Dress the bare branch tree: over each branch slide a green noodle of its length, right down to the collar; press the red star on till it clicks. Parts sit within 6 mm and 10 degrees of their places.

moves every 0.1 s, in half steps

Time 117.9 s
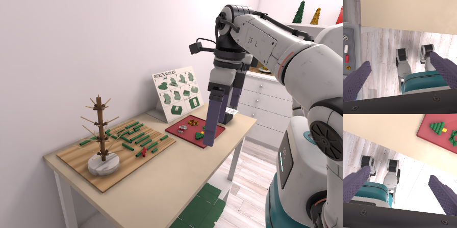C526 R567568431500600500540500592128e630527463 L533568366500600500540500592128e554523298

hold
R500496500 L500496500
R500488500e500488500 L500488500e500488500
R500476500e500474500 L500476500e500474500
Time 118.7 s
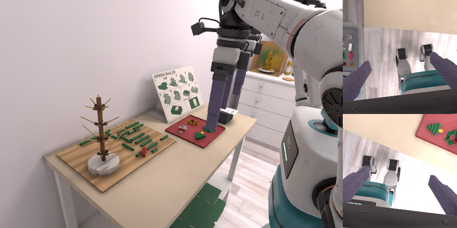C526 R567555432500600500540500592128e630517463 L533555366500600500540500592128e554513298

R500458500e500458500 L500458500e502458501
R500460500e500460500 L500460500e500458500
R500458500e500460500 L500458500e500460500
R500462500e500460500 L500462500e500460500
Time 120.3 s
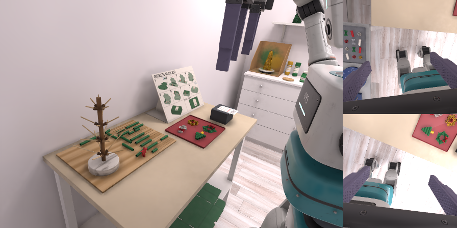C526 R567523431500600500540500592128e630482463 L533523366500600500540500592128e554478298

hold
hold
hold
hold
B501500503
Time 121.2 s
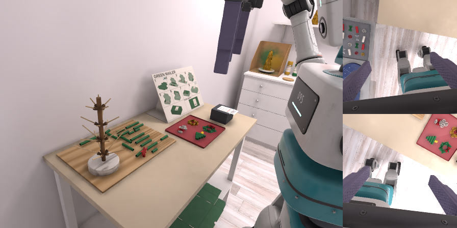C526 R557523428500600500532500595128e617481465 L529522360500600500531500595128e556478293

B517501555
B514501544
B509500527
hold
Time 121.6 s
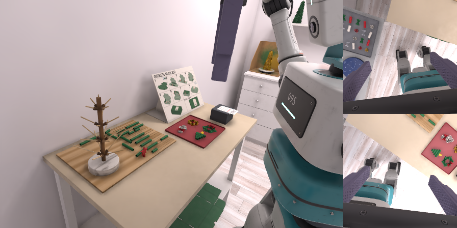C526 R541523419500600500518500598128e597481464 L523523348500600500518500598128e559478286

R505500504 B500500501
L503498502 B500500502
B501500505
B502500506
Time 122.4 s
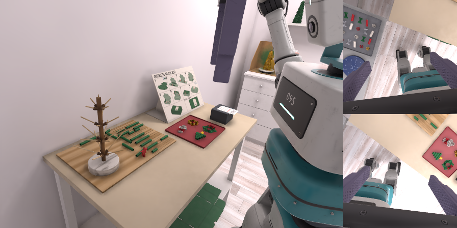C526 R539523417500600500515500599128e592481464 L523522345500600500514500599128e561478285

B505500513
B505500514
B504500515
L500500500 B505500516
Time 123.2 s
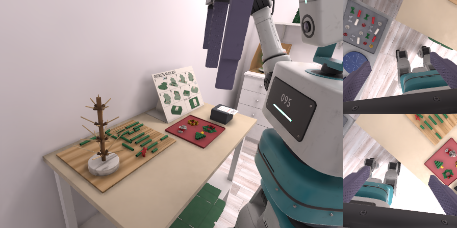C526 R529523410500600500505500600128e578481462 L521522337500600500505500600128e564478281

B505501517
B505500517
B506500517
B505500516
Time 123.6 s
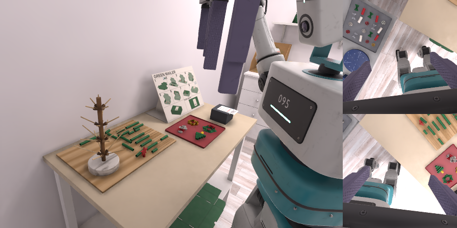C526 R524523405500600500500500600128e570481460 L520522332500600500499500600128e566478278

B505500516
B505500515
B504500514
B504500512
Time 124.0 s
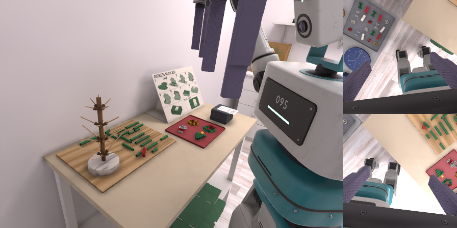C526 R521523402500600500495500600128e564481458 L519523328500600500495500600128e568478276

B504500511
B503500510
B502500508
B502500506
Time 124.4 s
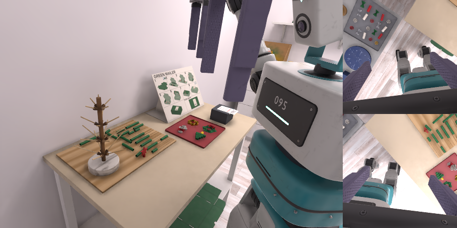C526 R518523399500600500493500600128e560481457 L519522326500600500492500600128e569478275

B502500505
B501500504
hold
hold
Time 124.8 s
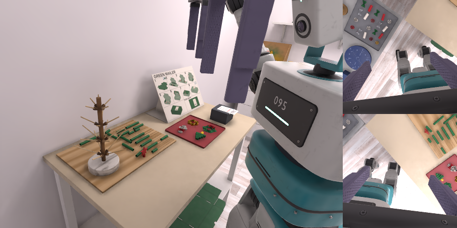C526 R518523398500600500492500600128e558481456 L519523325500600500491500600128e570478275

B501500501
hold
B501500502
B501500503
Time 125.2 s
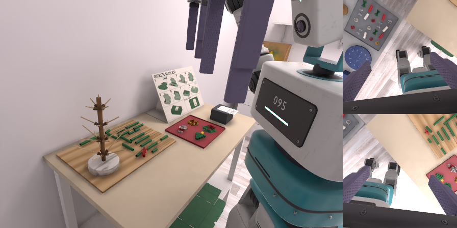C526 R517523398500600500491500600128e557481456 L518522324500600500491500600128e570478275

B501500504
B501500504
B501500505
B502500506
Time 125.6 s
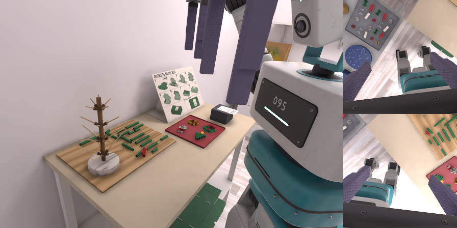C526 R516523397500600500490500599128e556481455 L519522323500600500490500599128e570478274

B502500506
B502500506
B502500507
B502500507
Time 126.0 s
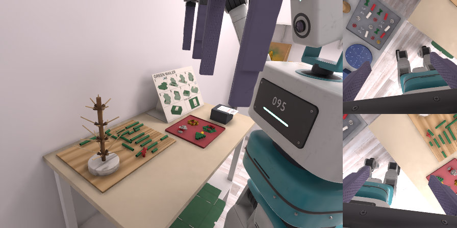C526 R515523395500600500488500599128e553481454 L519522321500600500487500599128e571478273

B503500508
B503500508
B503500508
B502500508
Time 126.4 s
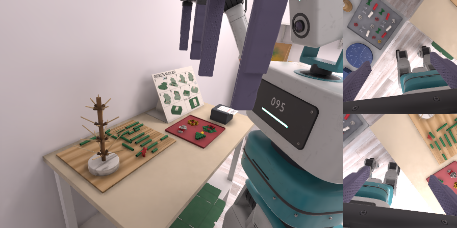C526 R512523392500600500485500599128e550481453 L518522319500600500485500599128e572478272

B502500509
B503500509
B503500509
B503500509
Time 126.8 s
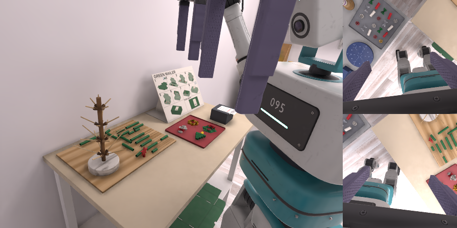C526 R510523390500600500483500598128e546481451 L518523317500600500482500598128e573478271

B503500508
B503500508
B502500508
B502500508
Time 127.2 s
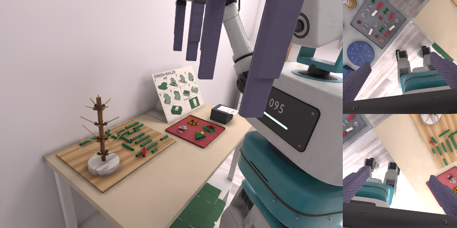C526 R509523388500600500480500598128e543481450 L518522315500600500480500598128e575478271

B502500508
B503500507
B503500507
B502500506
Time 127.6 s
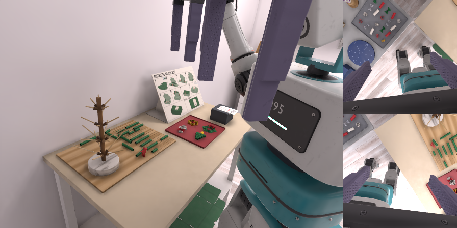C526 R507523385500600500478500598128e540481448 L518523312500600500478500597128e576478270

B501500506
B501500505
B502500505
B502500504
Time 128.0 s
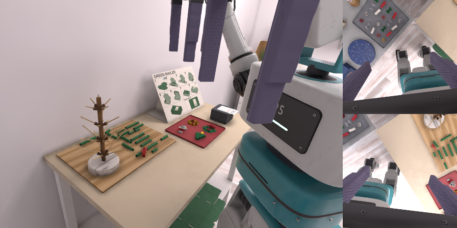C526 R506523384500600500477500597128e538481447 L519522311500600500476500597128e577478269

B501500503
B501500502
B500500502
hold
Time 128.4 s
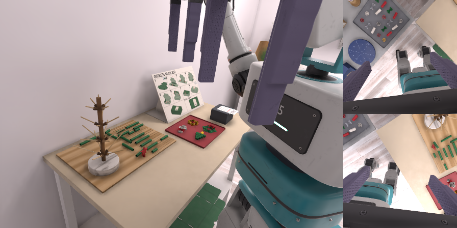C526 R506523383500600500476500597128e536481446 L519522310500600500475500597128e577478269

B500500502
B501500511
B500500528
R500500497 L500500497 B500500544
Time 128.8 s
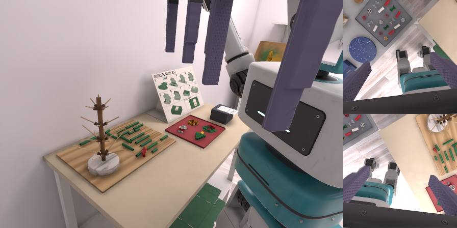C526 R505523380500600500472500596128e533481444 L520522308500600500472500596128e580478268

L502500497 B500500551
B500500547
R498500499 B500500533
R499500502 B500500514
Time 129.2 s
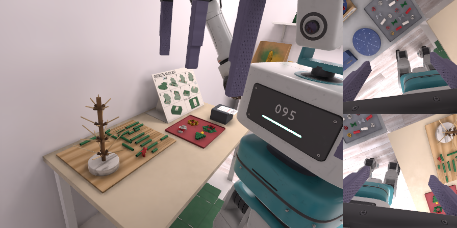C526 R503523366500600500459500591128e523481434 L529523297500600500459500591128e593478267

hold
L499500502
hold
R500500500
hold
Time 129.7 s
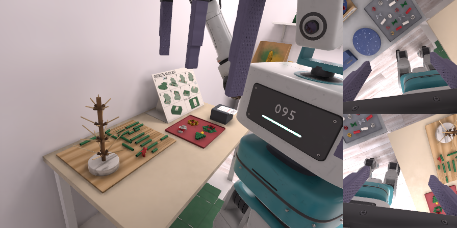C526 R503523366500600500459500591128e522481434 L529522297500600500459500591128e594478267

hold
R498506506500500500460
R497516515500502500460
R493536537497510500460e480532548
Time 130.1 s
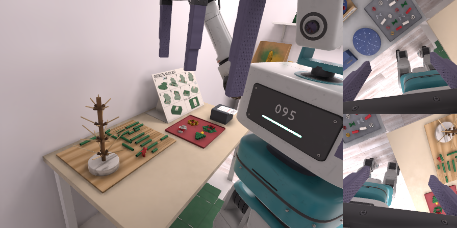C526 R503525369500600500460500592123e522482436 L529523297500600500459500591128e594478267

R487556559495518504500e478552575
R480572575492532504460e478574595
R478576581489544505460e479594601
R481578580486552505460e484612600
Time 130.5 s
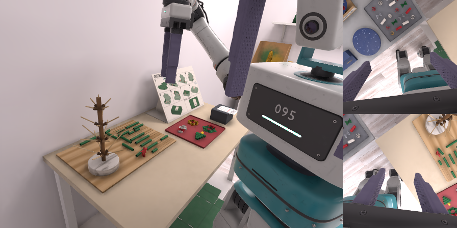C526 R499541385495600493487507599052e517498456 L529523297500600500459500591128e594478267

R481580580485558504460e498620595
R480580579483564503477e512626585
R479580576480566500500e525636575
R479580576480564498500e537644564
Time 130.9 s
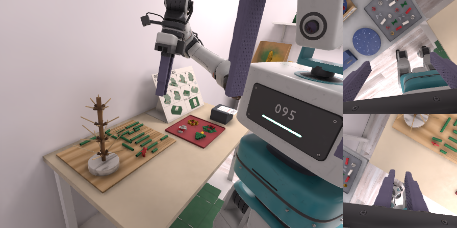C526 R495559402487598482533521592022e520527475 L529522297500600500459500591128e594478267

R481582578481564496500
R482582576479566495500
R482582573479564492500e592616530
R480582575479562492500e612588522
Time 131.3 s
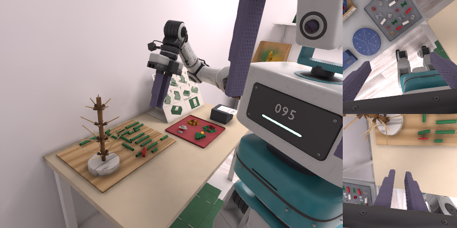C526 R490577419481594473573532560022e536557484 L529522298500600500459500591128e594478267

R481580578480562490500e626556520
R481578580477560491500e623538508
R479576584475558490500e610540496
R479576584474558488500e588542485
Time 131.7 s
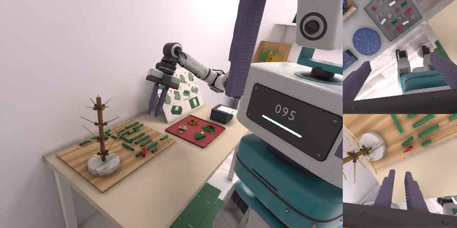C526 R486595437475591466594532515022e562568486 L529522297500600500459500591128e594478267

R480576582472556487500e570538482
R480574582472554487500e553532482
R477574582472554484500e537528483
R477576580472552484500e522526484
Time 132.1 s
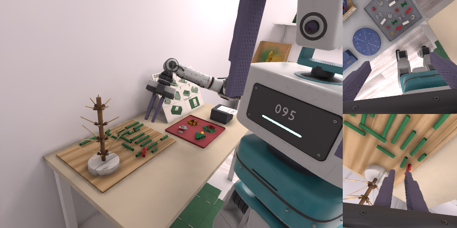C526 R482611455469585457593519470022e574575482 L529522297500600500459500591128e594478267

R479578576471548486500e512524487
R482582569472542487500e502526487
R484582555477534488500e494526488
R488564533486522492500
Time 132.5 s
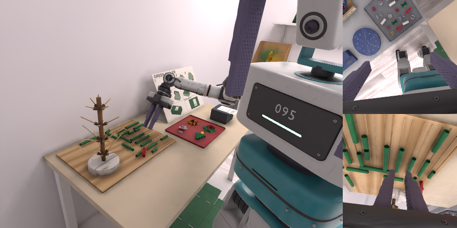C526 R479629469464579450581501442022e575581479 L529523298500600500459500591128e594478267

R494542515495510496500
R498520503500504500500e503496502
R500506500
hold
